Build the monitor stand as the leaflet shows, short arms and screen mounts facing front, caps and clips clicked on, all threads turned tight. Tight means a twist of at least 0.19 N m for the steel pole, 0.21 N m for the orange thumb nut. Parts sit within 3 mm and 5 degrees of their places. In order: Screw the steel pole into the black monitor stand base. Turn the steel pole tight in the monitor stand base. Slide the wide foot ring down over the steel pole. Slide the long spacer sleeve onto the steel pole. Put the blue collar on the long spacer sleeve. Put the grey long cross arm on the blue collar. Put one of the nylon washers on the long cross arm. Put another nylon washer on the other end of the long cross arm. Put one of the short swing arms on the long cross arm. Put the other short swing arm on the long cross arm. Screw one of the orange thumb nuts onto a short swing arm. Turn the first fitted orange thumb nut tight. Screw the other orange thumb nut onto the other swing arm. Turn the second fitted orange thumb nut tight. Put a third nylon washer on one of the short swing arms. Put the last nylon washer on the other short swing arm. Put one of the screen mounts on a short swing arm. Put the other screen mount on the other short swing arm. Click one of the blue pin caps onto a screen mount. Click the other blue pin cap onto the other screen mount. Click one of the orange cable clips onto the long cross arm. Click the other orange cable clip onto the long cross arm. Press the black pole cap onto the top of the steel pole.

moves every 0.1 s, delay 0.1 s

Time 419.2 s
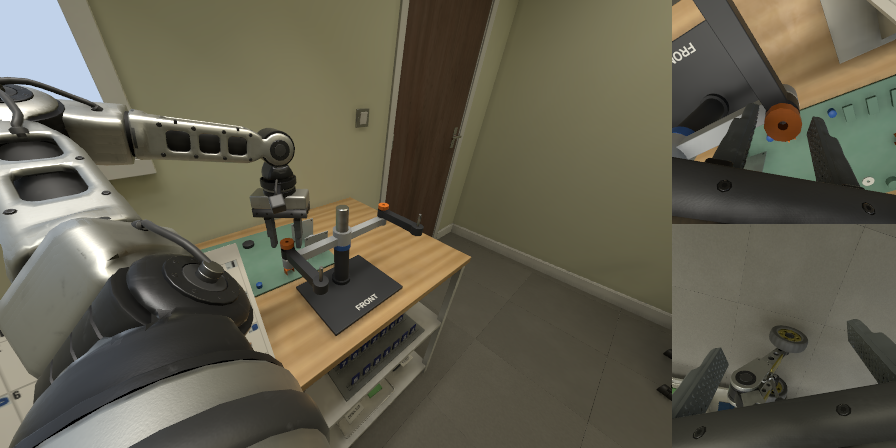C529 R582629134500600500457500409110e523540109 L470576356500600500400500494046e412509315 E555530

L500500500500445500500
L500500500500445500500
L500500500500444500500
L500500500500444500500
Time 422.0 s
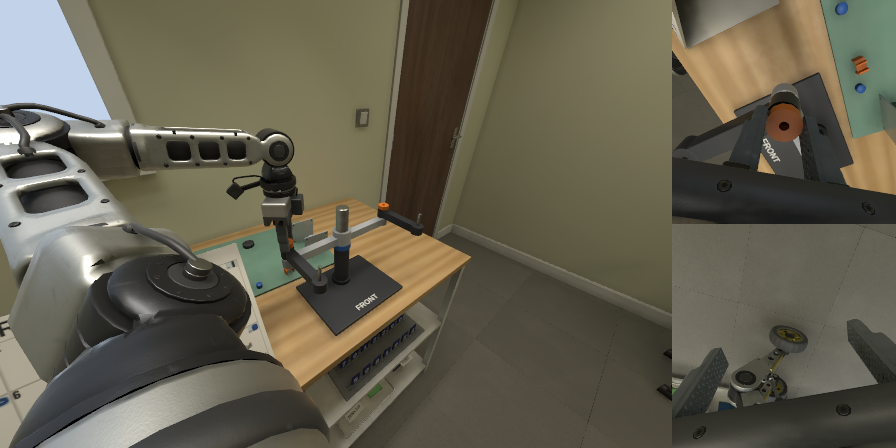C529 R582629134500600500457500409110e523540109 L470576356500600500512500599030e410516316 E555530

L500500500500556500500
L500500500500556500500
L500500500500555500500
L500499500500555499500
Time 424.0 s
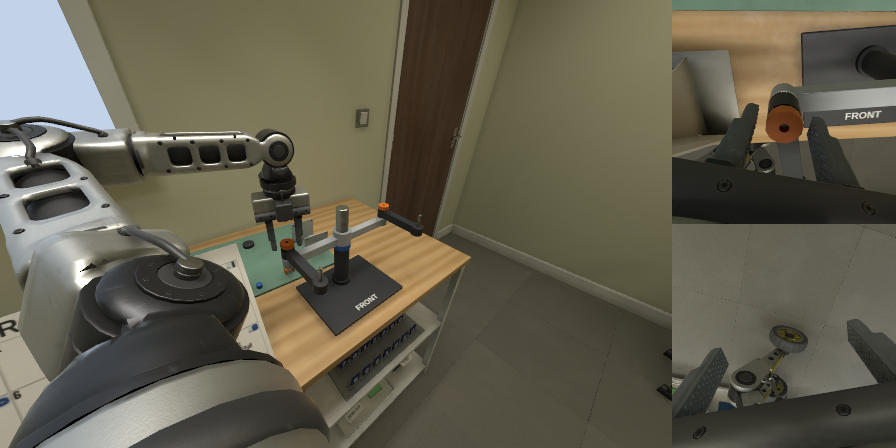C529 R582629134500600500457500409110e523540109 L470576356501600500585500553046e410519317 E555530

L500500500500445500500
L500500500499444500500
L500500500499444500500
L500500500500445501500
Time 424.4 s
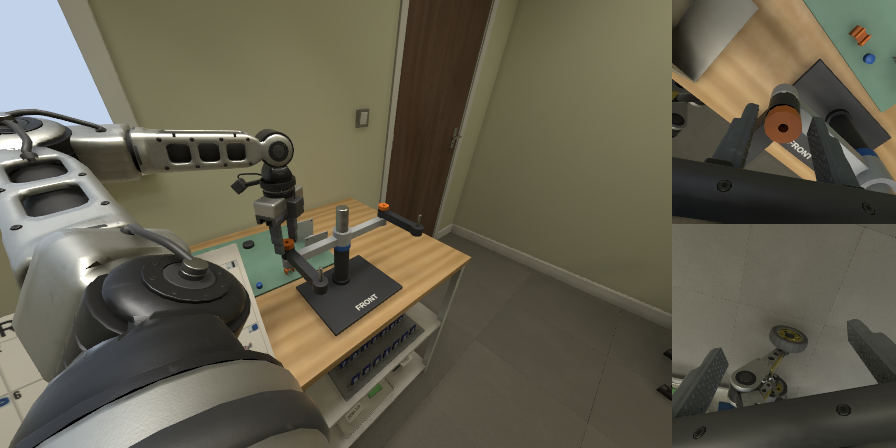C529 R582629134500600500457500409110e523540109 L470576356501600500516500599046e410516316 E555530

L500500500500445501500e500496499
L500500500500444500500
L500500500500444500500
L500500499499445500500
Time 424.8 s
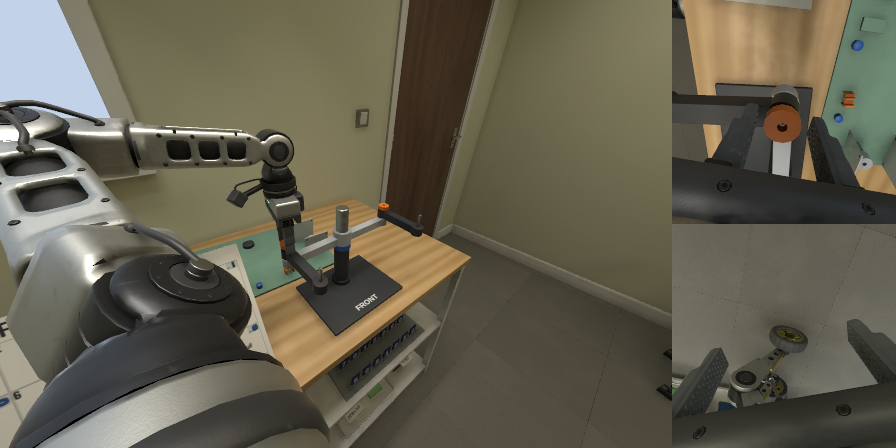C529 R582629134500600500457500409110e523540109 L470576356500600500437500577046e411514316 E555530

L500500500500445500500
L500500500500444500500
L500500500500444500500
L500500500499445500500
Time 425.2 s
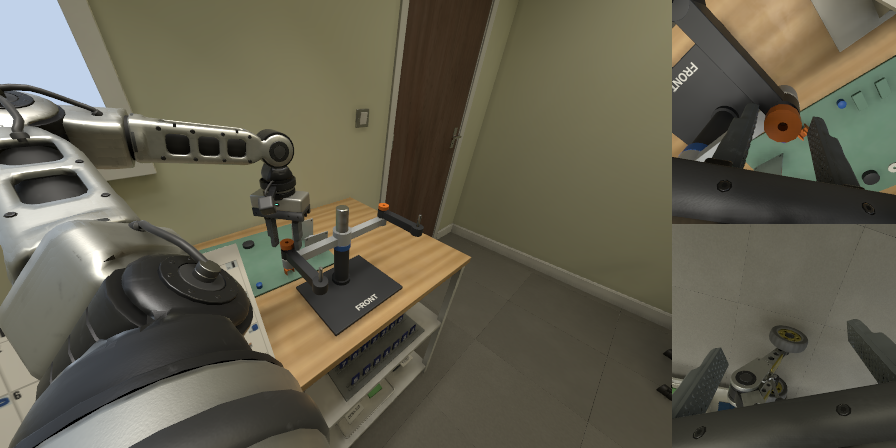C529 R582629134500600500457500409110e523540109 L470576356500600500401500514046e412511315 E555530

L500500500500445500500e502494499
L500500500500445500500
L500500500500445500500
L500500500500444500500
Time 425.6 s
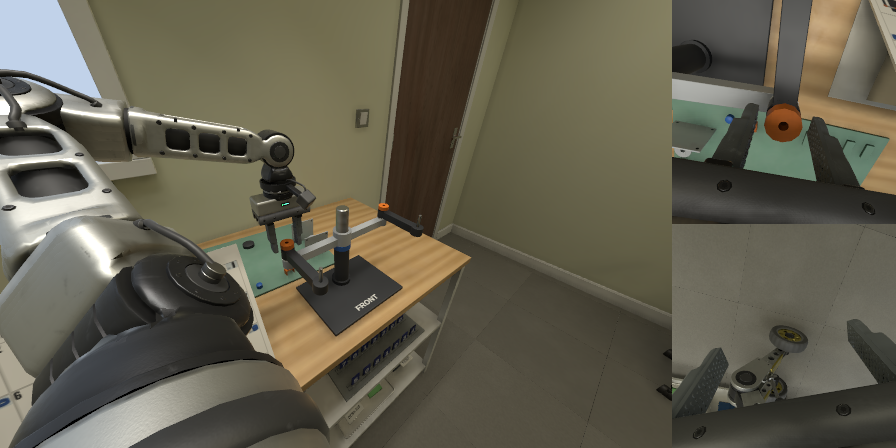C529 R582629134500600500457500409110e523540109 L470577356500600500430500428046e413506315 E555530

L500499500500444500500
L500500500499445500500
L500500500499449500500
L500500500500468500500
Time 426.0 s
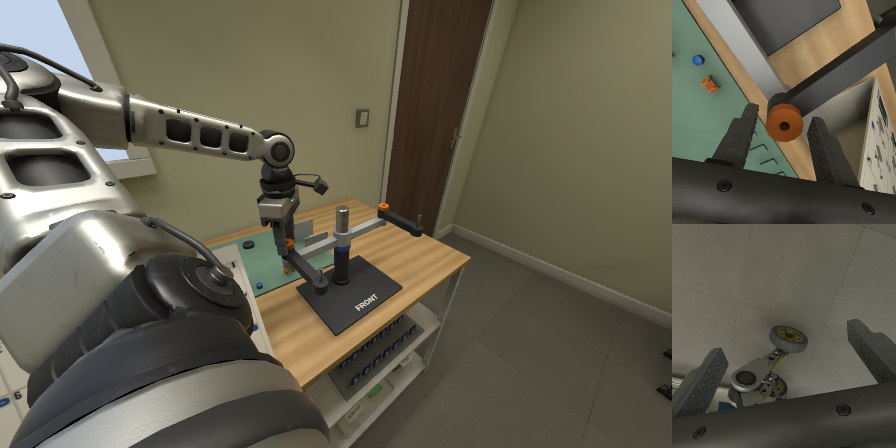C529 R582629134500600500457500409110e523540109 L470577356500600499506499400046e416501314 E555530

L500500500501489500500
L500500500500498500500
hold
L500500500500504500479
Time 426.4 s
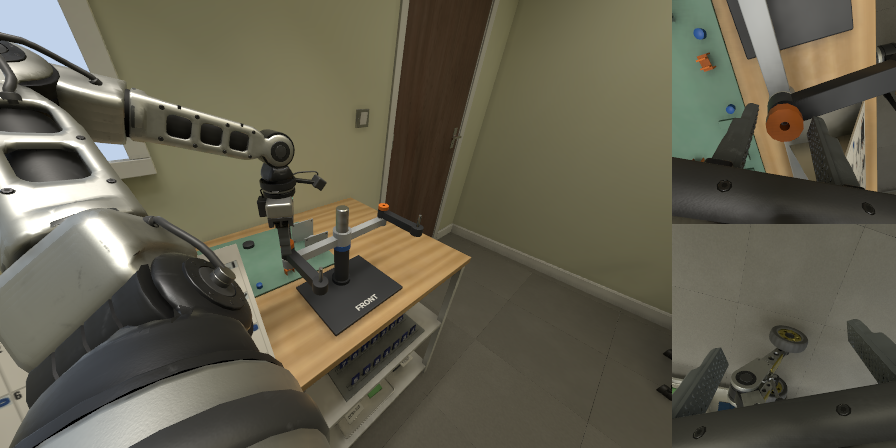C529 R582629134500600500457500409110e523540109 L471577356501600500516499401046e417500313 E555530

L499500500500524500500
L499500500500545500500
L500500500500554500500
L500500500500556500500
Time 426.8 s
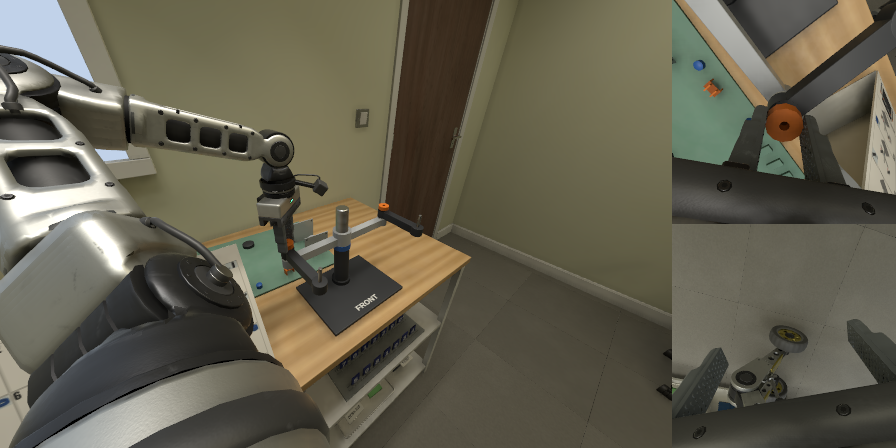C529 R582629134500600500457500409110e523540109 L470577356500600499461500408030e415504314 E555530

L500500500500556500492
L500500500500556499500
L500500500500556499500
L500499500500555499500
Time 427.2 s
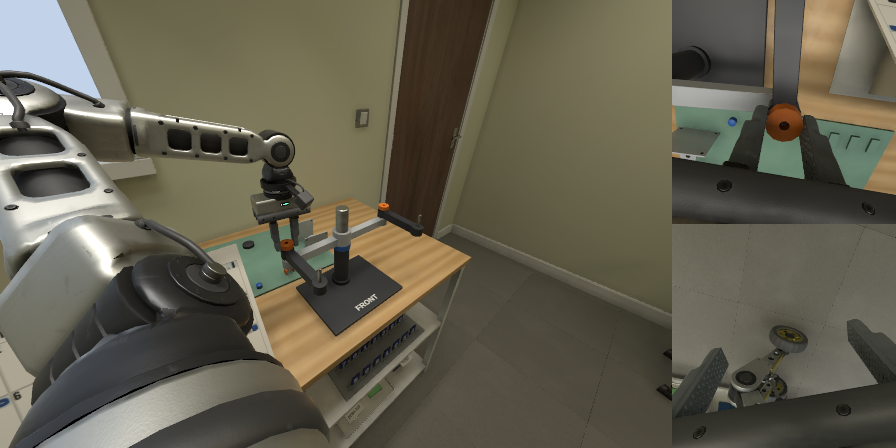C529 R582629134500600500457500409110e523540109 L470577356500600499405499469030e413509316 E555530

L500499499500555499500
L500500499500556499500
L500500499500556499500
L500499499500556499500
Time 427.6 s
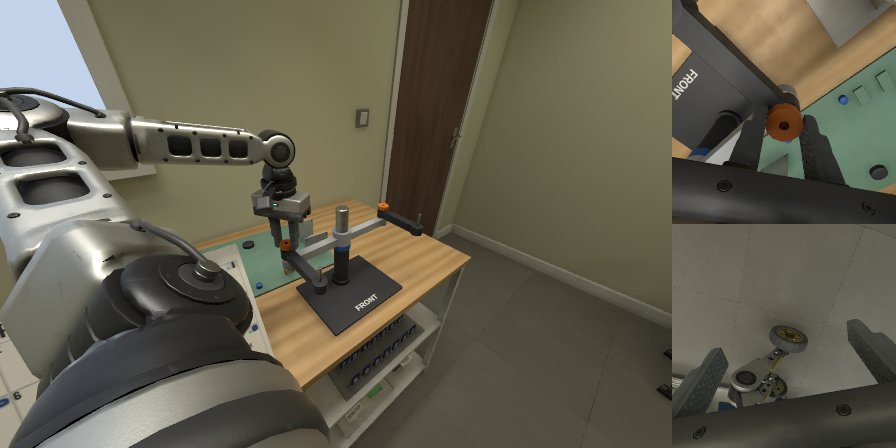C529 R582629134500600500457500409110e523540109 L470577356500600500414500551030e412512316 E555530

L500500499500556499500
L499500499500555500500
L499500499499555500500e498510502
L499500500499556500500
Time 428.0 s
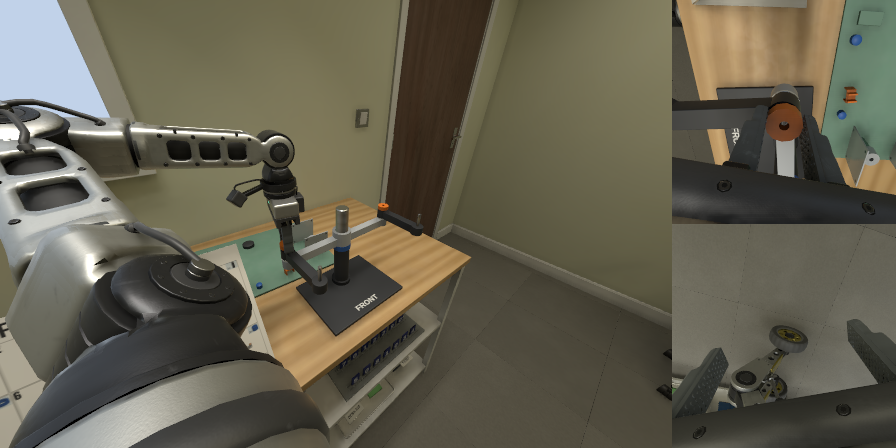C529 R582629134500600500457500409110e523540109 L470577356500600500481500598030e410516316 E555530

L499500500499556500500
L500500499499556500500
L500500499500556500500
L500500499500556500500
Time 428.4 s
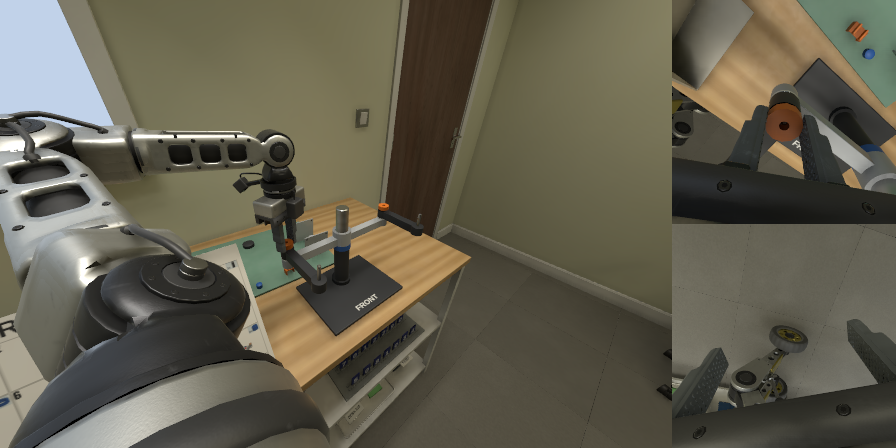C529 R582629134500600500457500409110e523540109 L470577356500600500553500585030e410518317 E555530

L500500500499556500500
L500500500499556499500
L500500500500555499500e498508500
L500500500500555499500
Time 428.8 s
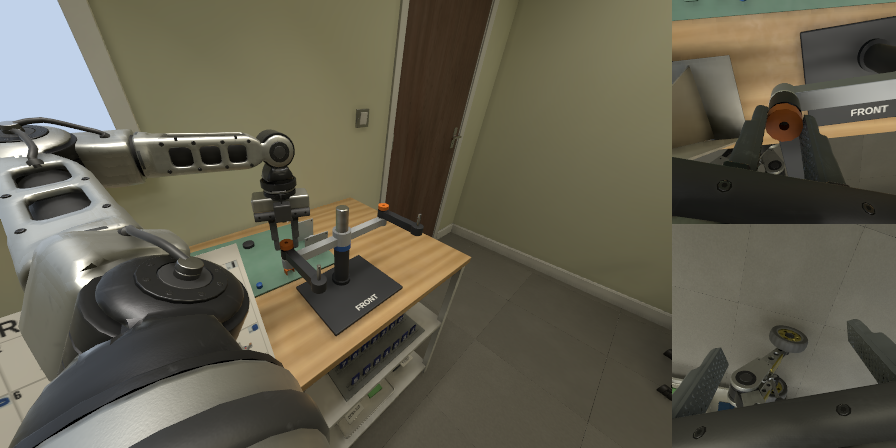C529 R582629134500600500457500409110e523540109 L470577356500600500599500517030e410519317 E555530

L501500500500556499500
L501500500500552499500
L501500500500532499500
L501500500500511499500
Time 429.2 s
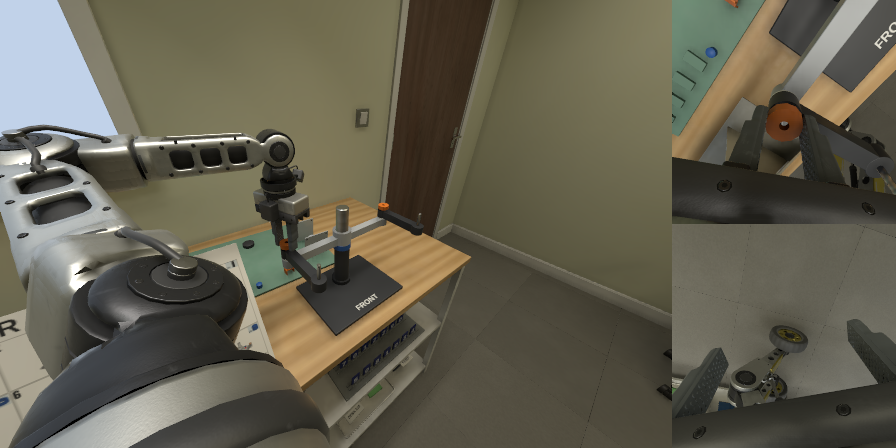C529 R582629134500600500457500409110e523540109 L470576356499600500581501441030e410522318 E555530

hold
hold
L500500500499477499516
L500500500499453499500
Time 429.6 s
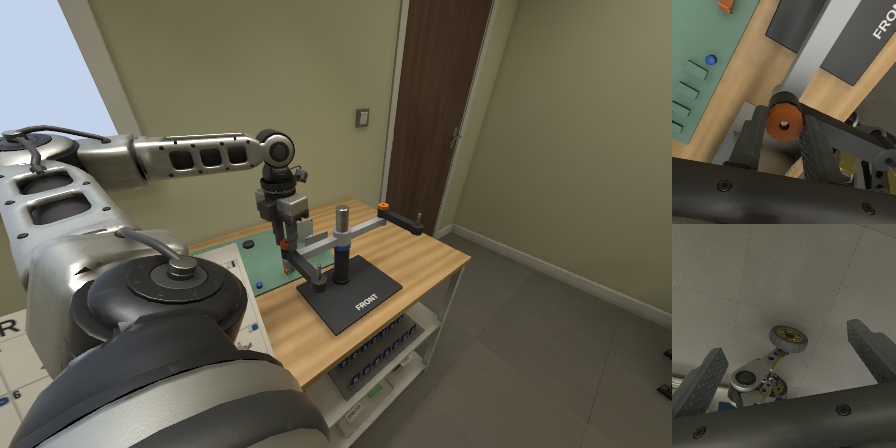C529 R582629134500600500457500409110e523540109 L470576356500600500587500451036e410521318 E555530

L500500500500445500500
L500500500500445500500e501497500
L500500500500445500500
L500500500500444500500
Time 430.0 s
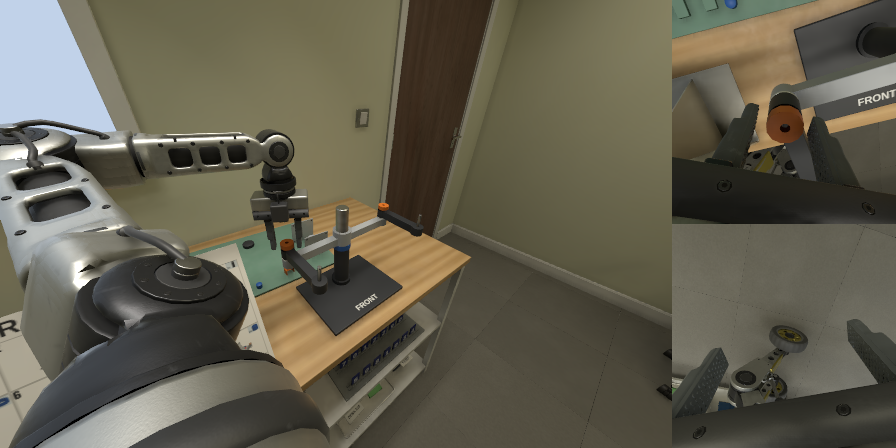C529 R582629134500600500458500409110e523540109 L470577356500600500595500533046e410520317 E555530

L500500500500444500500
L500500500500445500500
L500500500499445500500e501498500
L500500500499444500500
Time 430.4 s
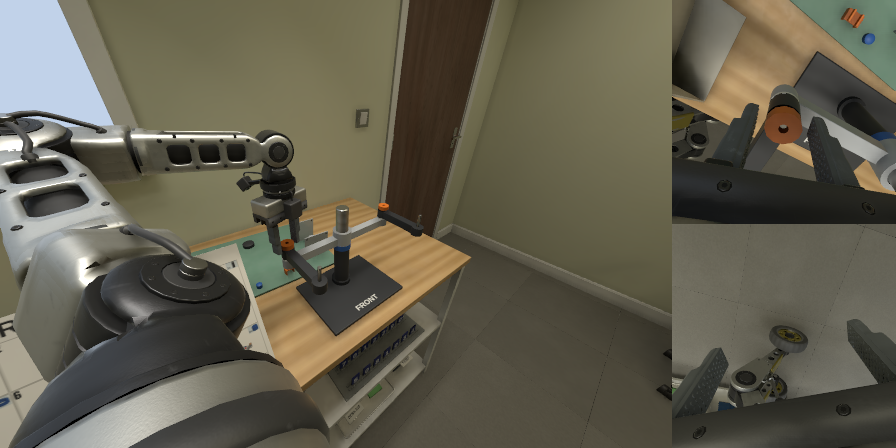C529 R582629134500600500457500409110e523540109 L470577356501600500538500592046e410517317 E555530

L500500500500444501500
L500500500500445501500
L500500500500445500500
L500500500500444500500
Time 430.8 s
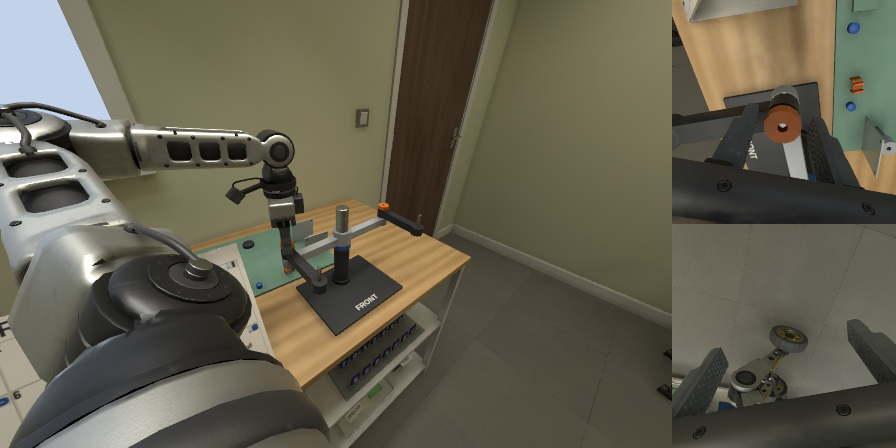C529 R582629134500600500457500409110e523540109 L470577356500600500456500590046e411514316 E555530

L500500500499444500500
L500500500499445500500
L500500500500445501500e501495499
L500500500500445501500
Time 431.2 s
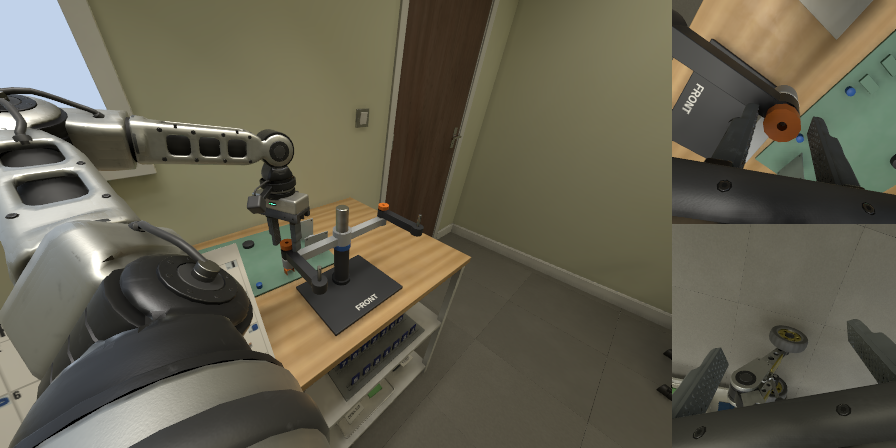C529 R582629134500600500457500409110e523540109 L470577356500600499404500526046e412511316 E555530

L500500500500445500500
L500500500500444500500
L500500500500444500500
L500500500500444500500
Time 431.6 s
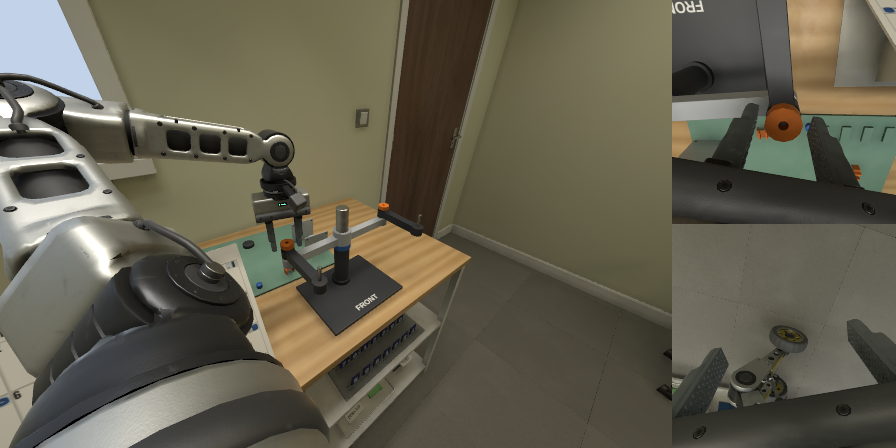C529 R582629134500600500457500409110e523540109 L470577356500600500416500445046e413507315 E555530

L500500500500445500500
L500499500500445500500
L500500500500444500500
L500500500500448500500
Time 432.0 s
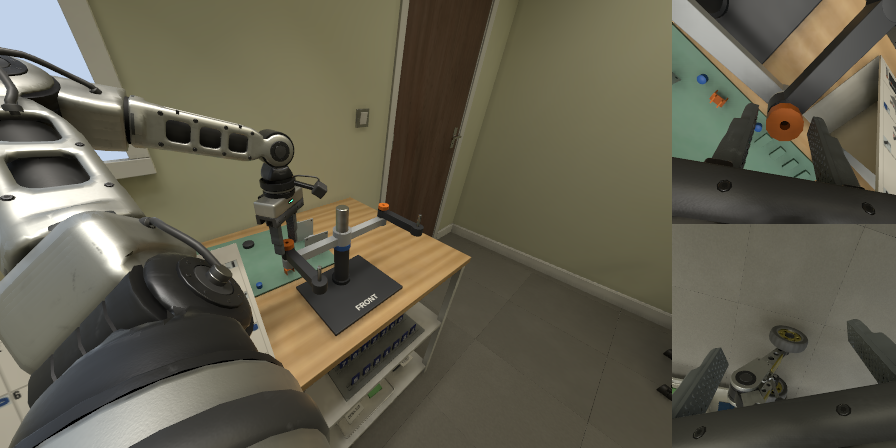C529 R582629134500600500457500409110e523540109 L470577356500600500486500401046e416501314 E555530

L500500500500468500500
hold
hold
hold
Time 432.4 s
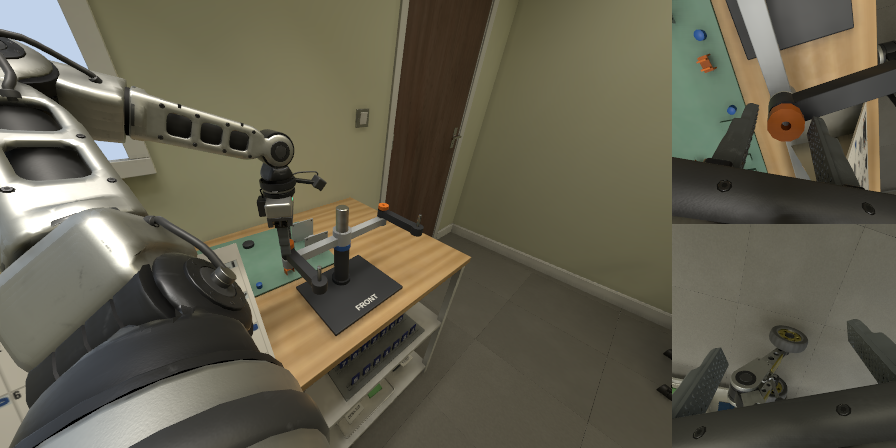C529 R582629134500600500457500409110e523540109 L470577356501600500514500401046e417499313 E555530

L500500500500523500479
L500500499500547500500
L500500500500555500500
L500500500500555500500
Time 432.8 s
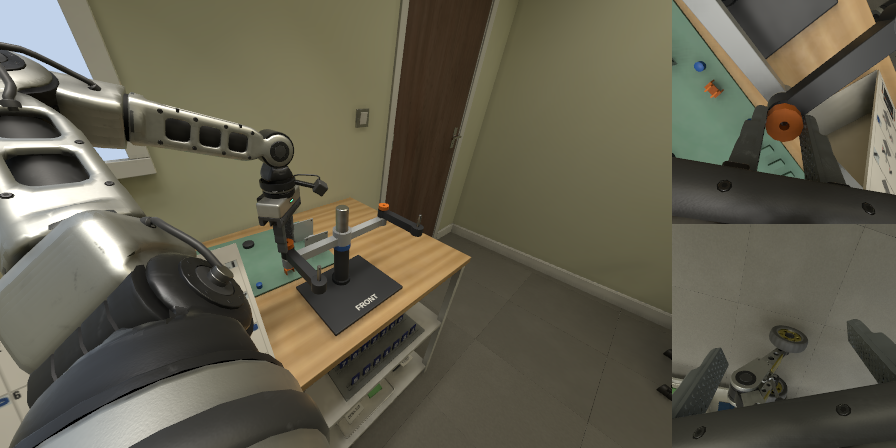C529 R582629134500600500457500409110e523540109 L470577356500600500460500409030e415503314 E555530

L500500500500555500500
L500500500500556500492
L500500500500556500500
L500500499500555499504
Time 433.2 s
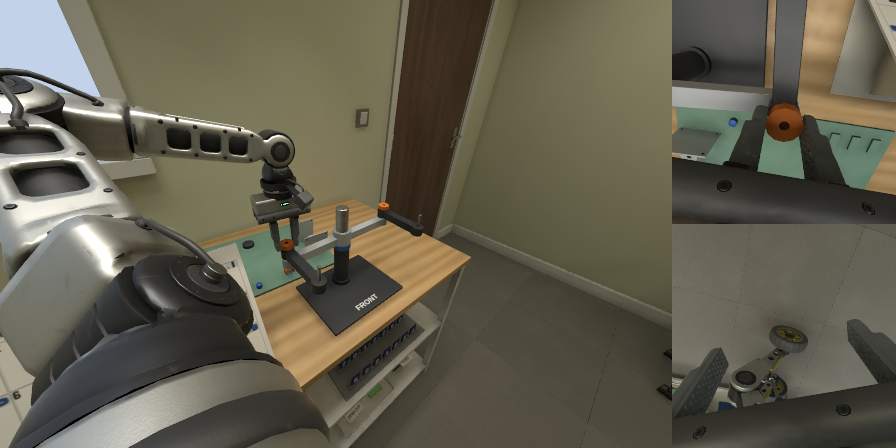C529 R582629134500600500457500409110e523540109 L470577356500600499405499470030e413508315 E555530

L500500499500555499500
L500500500500556499500
L500499500500556499500
L500499499500555499500
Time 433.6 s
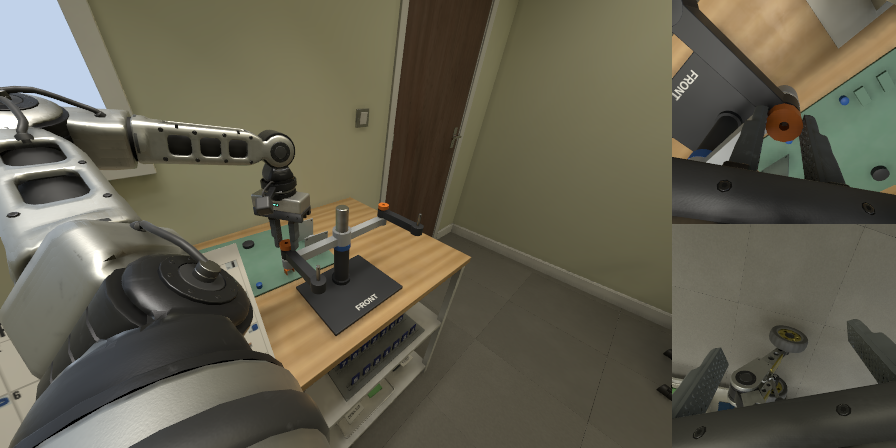C529 R582629134500600500457500409110e523540109 L470577356500600500414500551030e412512316 E555530

L500500499500555499500
L500500500500556500500
L500500500500556500500e498509502
L500500500500555499504
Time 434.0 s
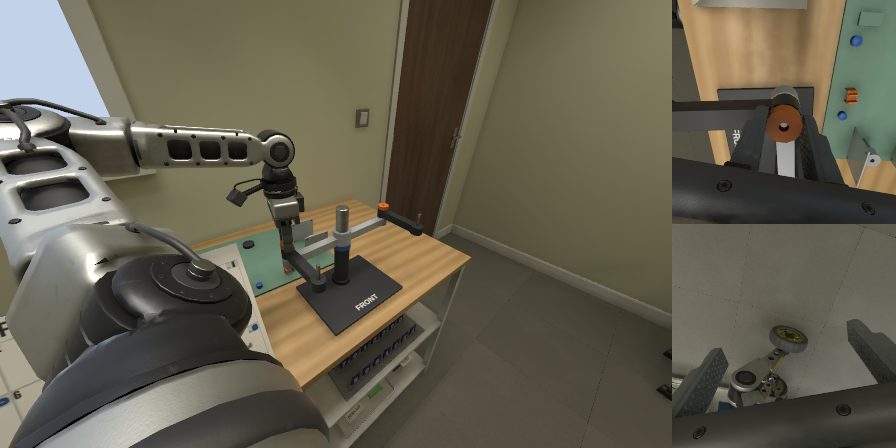C529 R582629134500600500457500409110e523540109 L470577356500600500471500596029e411514316 E555530

L500500500500555499500
L500500500500556499500
L500500500500556499500
L500500500500555500500
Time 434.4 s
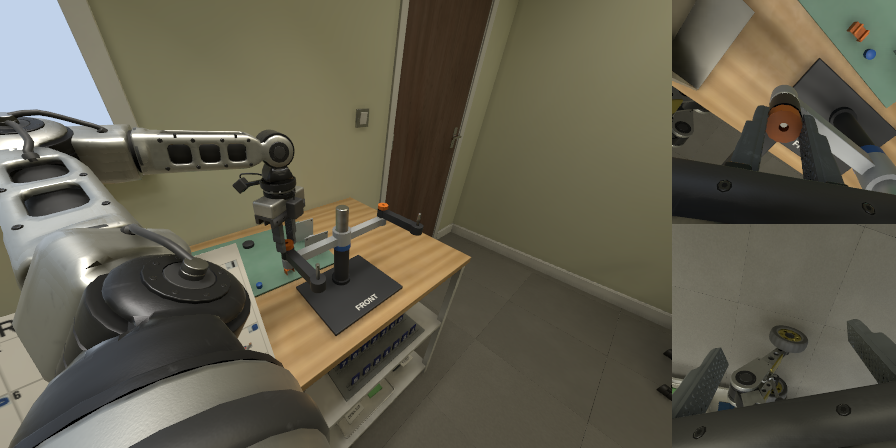C529 R582629134500600500457500409110e523540109 L470577356500600500561500579029e410518317 E555530

L501500499500555500500
L501500499499556499500e499508502
L500500500499556499500
L500500500500555499500
